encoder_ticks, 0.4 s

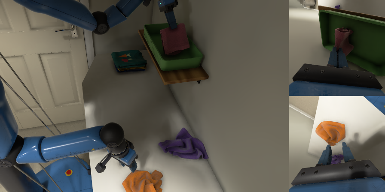R joints 9 -12 119 3 -92 -49, 410 -261 982, 26 0 -97, -62 77 -17, 36. L joints 7 52 81 33 -114 11, 704 184 1312, 28 -47 -84, 8 88 -47, 7. Torso joints 842. Base. Camera 304 -658 1759, 24 68 -70, 96 -27 7
2156,1910,3397,2077,1006,1489,36,2132,2638,2968,2426,750,2174,7,842,0,0,2048

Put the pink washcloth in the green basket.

2155,1910,3398,2076,1006,1490,36,2163,2655,2891,2430,743,2131,6,842,0,0,2048
